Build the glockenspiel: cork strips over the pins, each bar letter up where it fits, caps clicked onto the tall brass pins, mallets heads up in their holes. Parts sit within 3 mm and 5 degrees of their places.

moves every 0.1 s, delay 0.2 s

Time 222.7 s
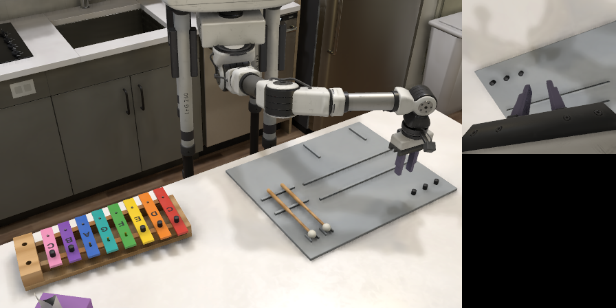C535 R626730557500600500409500458031e536673562

R510527502
R504524500
R501517500
R500512500
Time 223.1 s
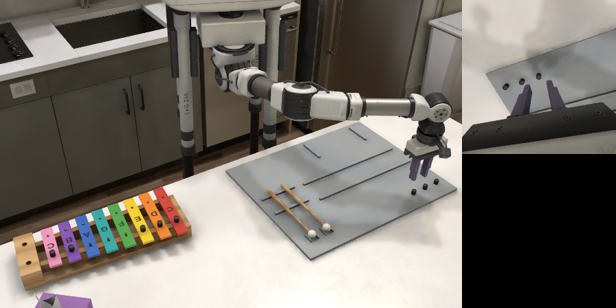C535 R636738560500600500409500458031e546678566

R499506500
hold
hold
hold
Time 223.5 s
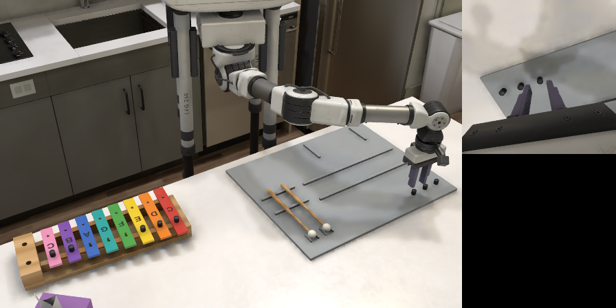C535 R636744560500600500409500458031e546681566

R500506499500500500495
R499512499
R498517499
R499516500
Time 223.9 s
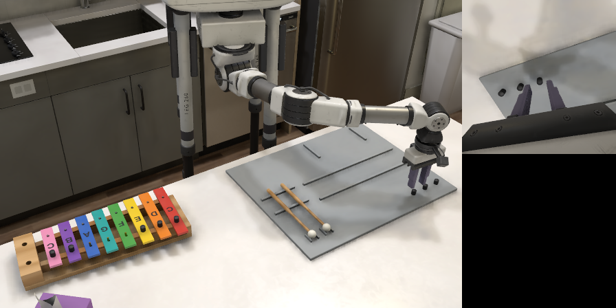C535 R636745559500600500409500458031e546681566

R500513500
R500509500
R500506500
R500504500
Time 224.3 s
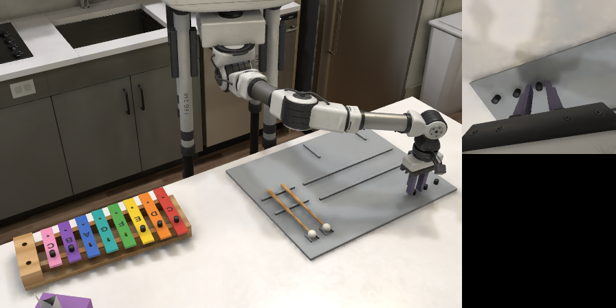C535 R636751559500600500409500458026e546684565

R500502500
hold
R500500500500500500474
hold
R500500500
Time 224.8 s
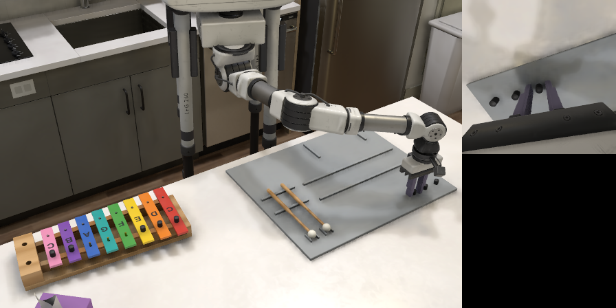C535 R636752559500600500409500458026e546685565

hold
hold
hold
R500499500
R500492500
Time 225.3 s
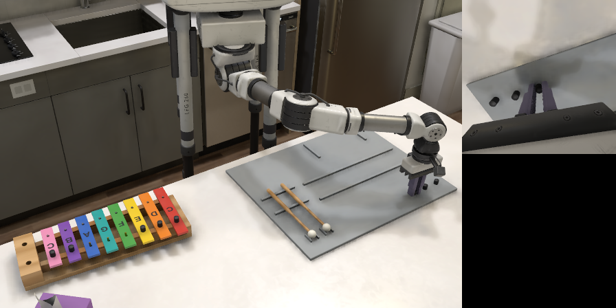C535 R636752559500600500409500458013e546685565

R500485500
R500481500
R500483500
R500487500
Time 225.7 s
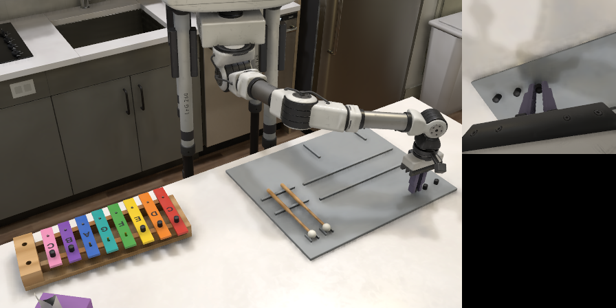C535 R636749559500600500409500458013e546684565

R500491500
hold
hold
hold
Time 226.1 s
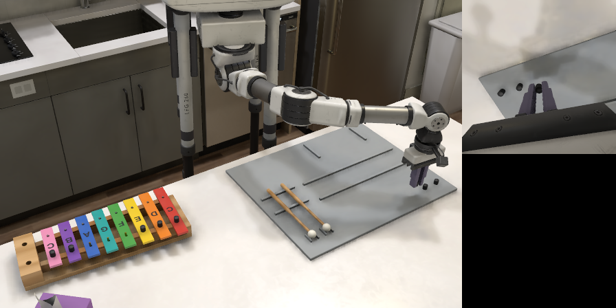C535 R636744559500600500409500458013e546681565

R499491500
R497481499
R489470497
R479468495
R464473490
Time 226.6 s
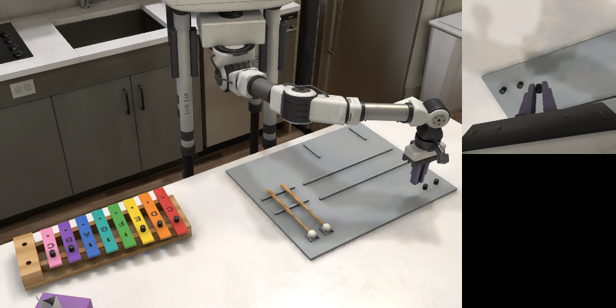C535 R636740559500600500409500458013e545679566

R452484487
R444494485e446495482
R443499484
R443501484
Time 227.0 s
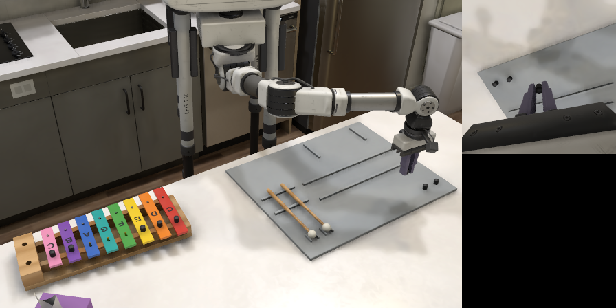C535 R623730556501600500409500458013e532672561

R443501484501500501500
R443500485
R443501485
R443501485
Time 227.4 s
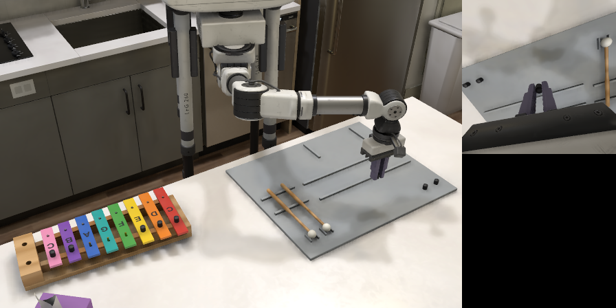C535 R600729549501600500409500458013e509671557

R444500484
R444500484
R444500485
R443500485
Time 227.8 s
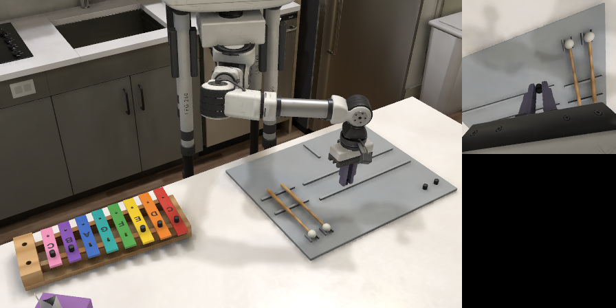C535 R577729543501600500409500458013e488670558

R443500485e454505516
R443501485501500501500e455506518
R444501485e458507519
R444500484
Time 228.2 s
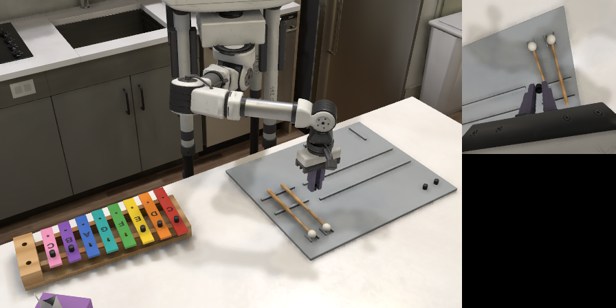C535 R554729537501600500409500458013e468671563

R443500485
R443500485
R443500485
R444500485
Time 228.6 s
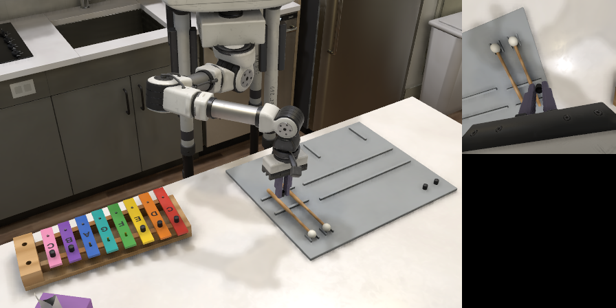C535 R531729531500600500409500458013e451673572

R444500485
R443500485
R443500485
R444500485
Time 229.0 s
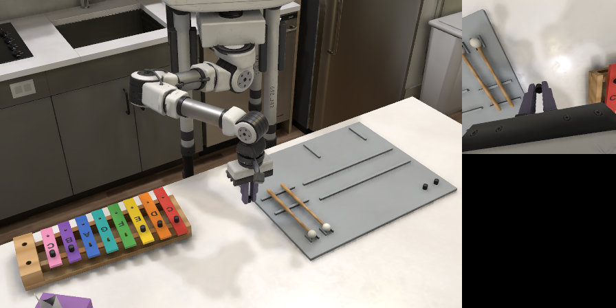C535 R509729525500600500409500458013e439675582

R444500485
R444500485
R443500485
R443500485
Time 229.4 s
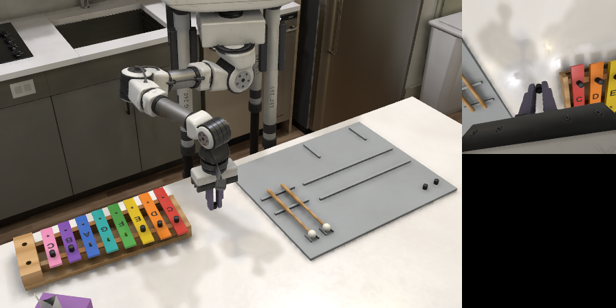C535 R486729519500600500409500458013e431677590

R444499484500500500500
R445499485
R446500485
R449500486
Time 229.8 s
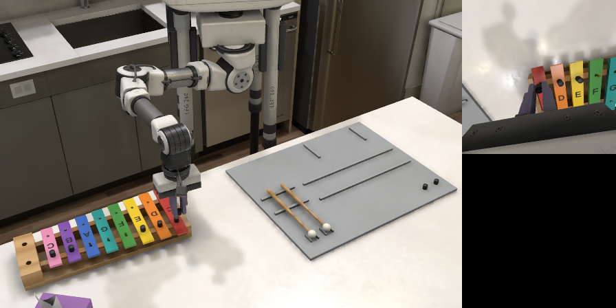C535 R463729512500600500409500458013e428678595

R453500487
R460501490
R467504492
R478509494
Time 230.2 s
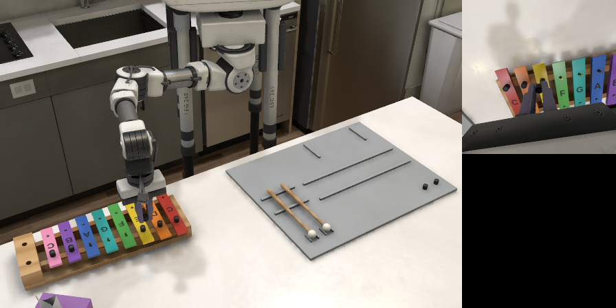C535 R442729507500600500409500458013e427679595

R486514495
R494513498
R498510499
hold
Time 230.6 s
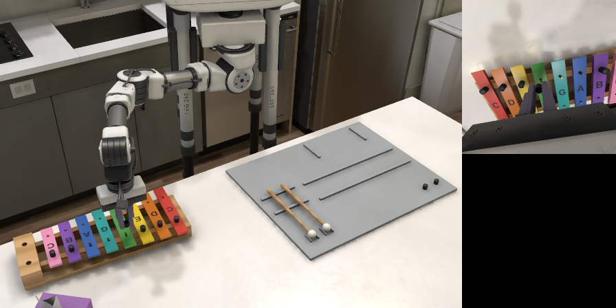C535 R432733504500600500409500458013e428681594

hold
hold
R500500500
R500502500
R500505500
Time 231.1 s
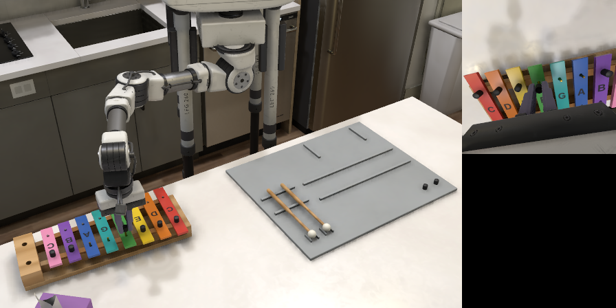C535 R432735504500600500409500458013e427683594

R500506500
R500506500
R500506500
R500507500
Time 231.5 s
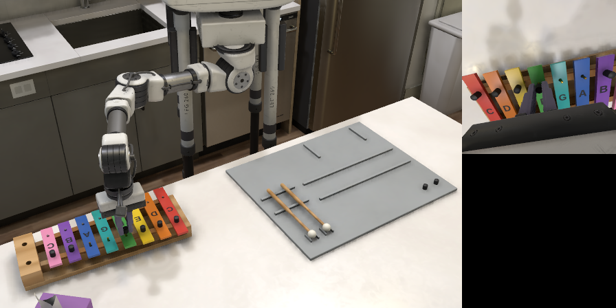C535 R432737504500600500409500458013e427683594

R500507500
R500507500
R501506500
R501508500
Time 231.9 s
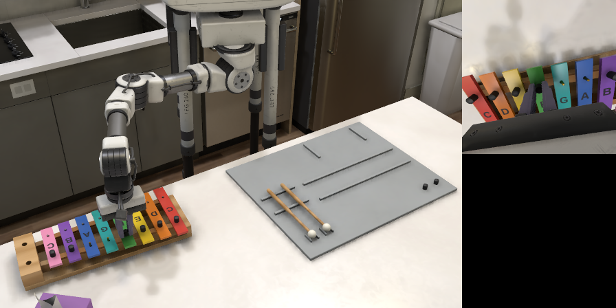C535 R431740504500600499409500458013e427685594

R501510500
R500513500
hold
R500501499
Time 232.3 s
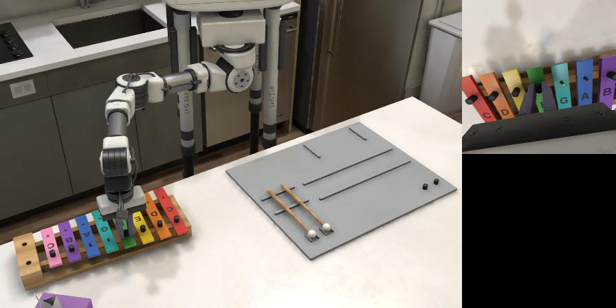C535 R432740504500600499409499458013e427685594

hold
hold
R501499500
hold
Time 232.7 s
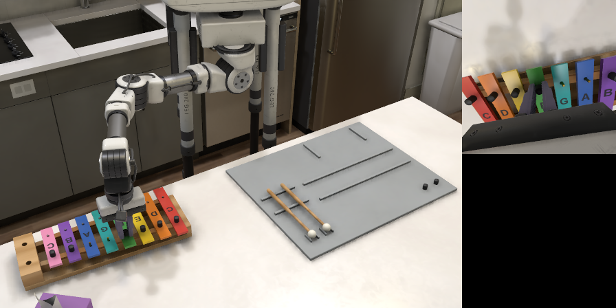C535 R431740504500600500409500458013e427685594

hold
R500500500500500500510
R501500500500500500507
hold
hold
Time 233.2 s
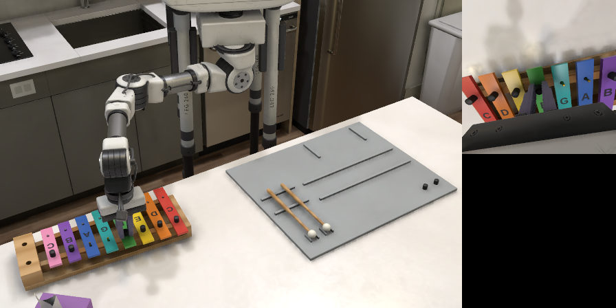C535 R432740504500600500409500458013e427685594

R499499500
R499496500
R500494500
R501494500
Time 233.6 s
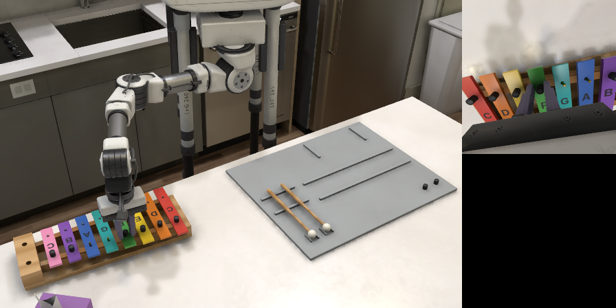C535 R432740504500600500409500458020e427685594

R500494500
R500494500
R500493500
R500494500
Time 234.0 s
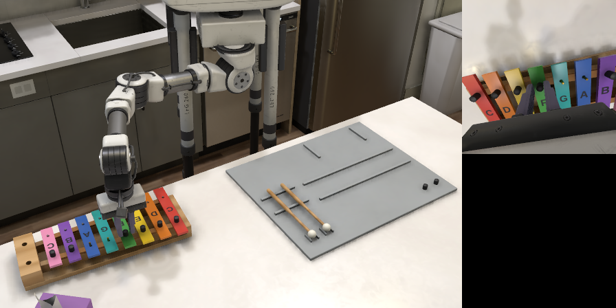C535 R432738504500600500409500458020e427684594

hold
hold
R500500500501500500480
hold
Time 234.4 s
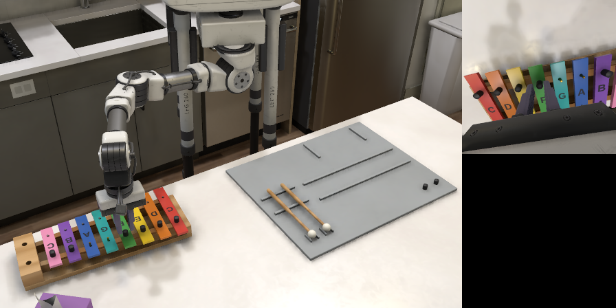C535 R432735504500600500409500458020e428683594

hold
hold
hold
hold
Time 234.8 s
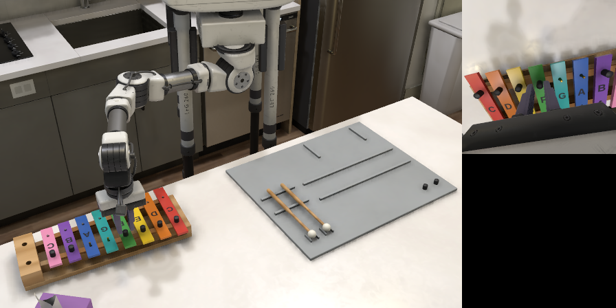C535 R432735504500600500409500458020e428682593

hold
R500502500
R500504500
R500506500
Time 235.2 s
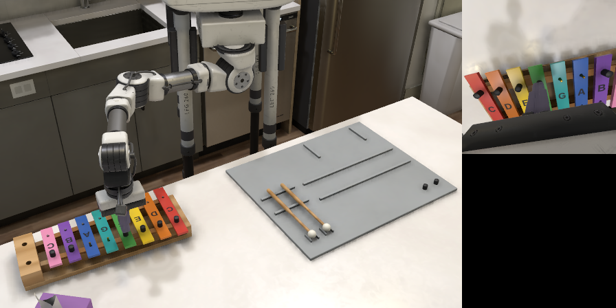C535 R432735504500600500409500458000e428682593

R500507500
R500509500
R499511500
R499514500
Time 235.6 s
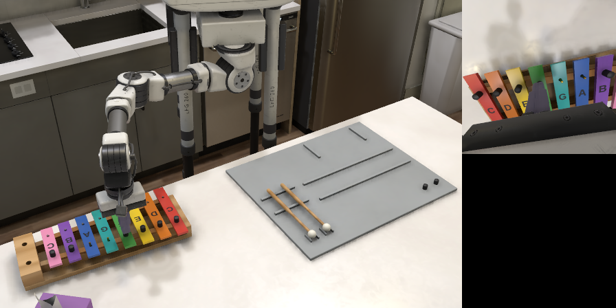C535 R432736504500600500409500458000e428683593

R499516500
R499518500
R500520500
R499523500
R499525500
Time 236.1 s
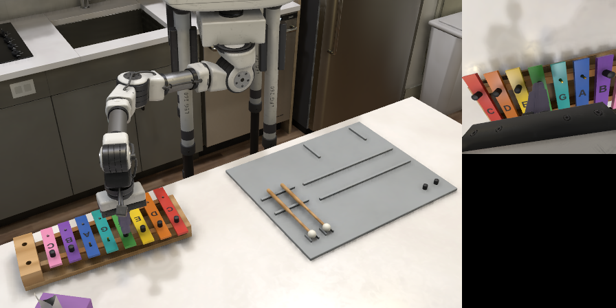C535 R432736504500600499409499458000e428683593

R499503498500500500500
R499503499501500500500
hold
hold
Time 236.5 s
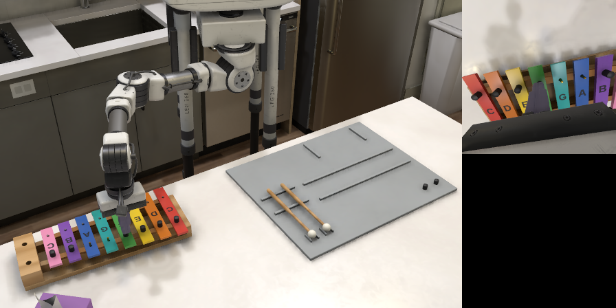C535 R432736503499600499409499458000e428683593

hold
hold
R502495503501500499500
R507487504501500499510
R520483507500500500508
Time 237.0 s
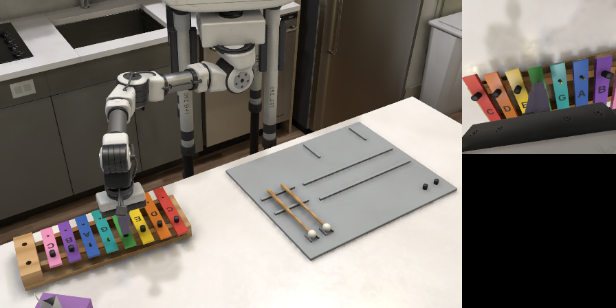C535 R432736503499600499409499458000e428683593

R535486510500500500512
R547492513
R553497514500500500512
R556500516
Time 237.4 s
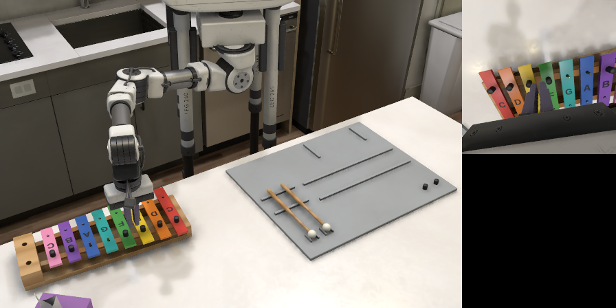C535 R439731506500600500409500458006e427680595

R557501516500500500519
R557501516
R557501516501500499517
R557500516
